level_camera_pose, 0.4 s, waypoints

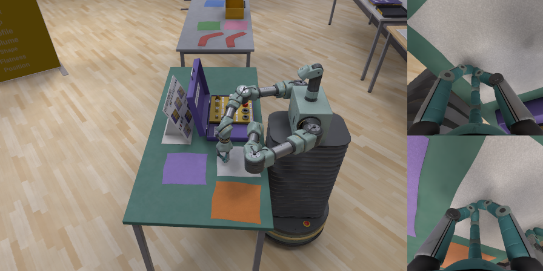R 76 1337 1313, 0 100 -1, 100 0 -7, 1, tips 0 -2 147, 11 6 148, -10 5 148. L 243 1338 1303, 0 100 0, -100 0 7, 2, tips 0 1 147, 10 -6 148, -13 -7 147. Base. Camera 1354, -2 66 75, 100 4 0
R519834578500600499600500493001t500500500i500500500m500500500 L561834576500600500400500507002t500500500i500500500m500500500 B500500500

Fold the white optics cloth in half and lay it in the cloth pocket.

R519835579500600500600500493004t500517489i478487484m523487484 L561835576500600500400500507034t500471477i465520467m536520469
